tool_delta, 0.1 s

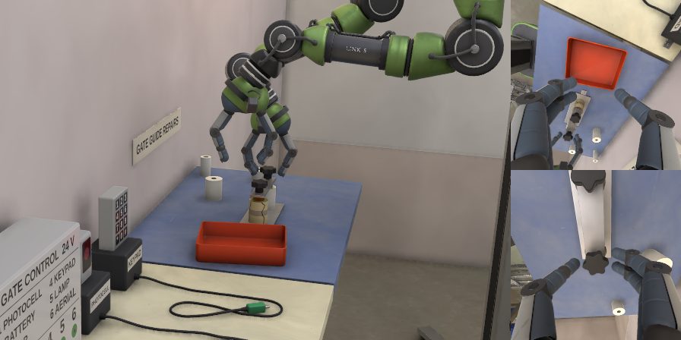R 52 531 1878, 0 100 1, -99 0 17, 46, tips 0 -32 145, 12 30 147, -12 31 147. L -5 427 1603, 0 100 0, -100 0 -9, 55, tips 0 36 145, 12 -35 147, -12 -35 147. Base. Camera 633, 1 27 96, 100 -4 0

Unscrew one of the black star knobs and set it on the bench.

R500500500501501574500t500500500i500500500m500500500 L500500500500500500501t500500500i500500501m500500501 B500500500
